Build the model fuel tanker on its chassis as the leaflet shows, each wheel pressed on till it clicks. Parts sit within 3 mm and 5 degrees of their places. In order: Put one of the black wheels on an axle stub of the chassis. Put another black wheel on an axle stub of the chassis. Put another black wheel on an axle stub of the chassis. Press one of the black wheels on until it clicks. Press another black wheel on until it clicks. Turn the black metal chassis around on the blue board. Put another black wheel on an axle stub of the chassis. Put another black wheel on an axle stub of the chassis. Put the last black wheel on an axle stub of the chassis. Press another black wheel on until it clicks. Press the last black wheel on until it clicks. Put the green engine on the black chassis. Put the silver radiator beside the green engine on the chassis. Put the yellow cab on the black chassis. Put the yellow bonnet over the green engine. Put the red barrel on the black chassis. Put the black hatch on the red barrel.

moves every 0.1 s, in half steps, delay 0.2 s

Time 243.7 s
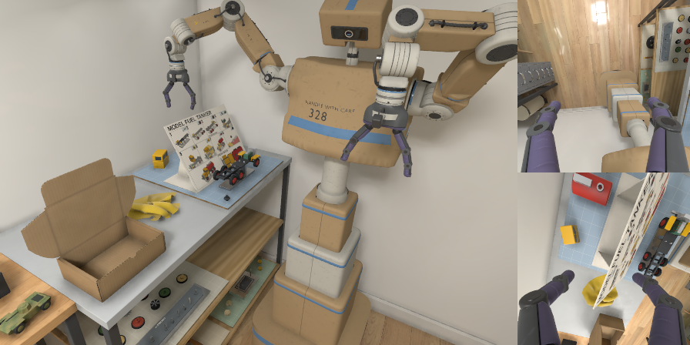C526 R411587572500600500598500482087t500448646i500552647e468499581 L566575419501600500414500551126t500575646i500426647e621504426

hold
hold
hold
hold
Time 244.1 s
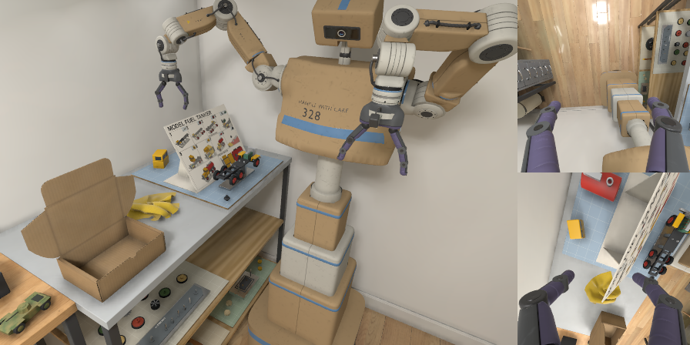C526 R407586569499600500599501484087t500448646i500552647e463499580 L566576420500600500413500549126t500575646i500426647e619504429

hold
hold
hold
R494508510501512502500
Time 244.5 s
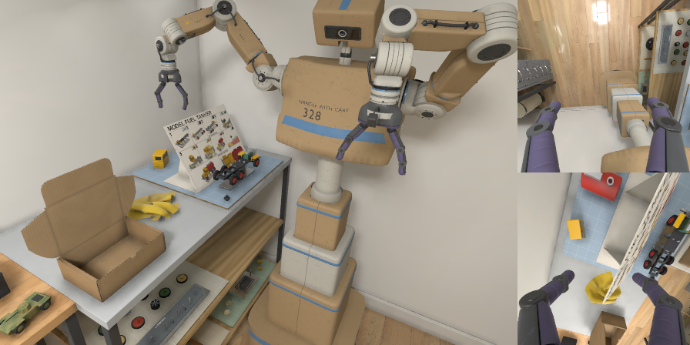C526 R406587569500600500599500484087t500448646i500552647e462500580 L564576420501600500413500549126t500575646i500426647e618504429

R476524519499528503500
R463544529498542505500
R459558533499552507500
R461576537498562508500
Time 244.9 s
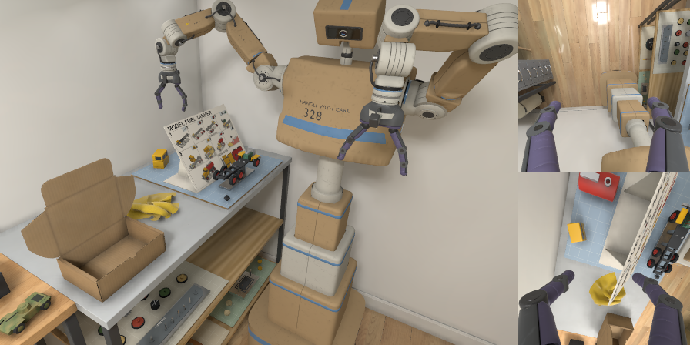C526 R405588571499600500597501477087t500448646i500552647e460502581 L565576420500600500413500549126t500575646i500426647e618504429

R464586535498568510500
R468592533497570511500
R471592531495570512500
R471588531494570510500
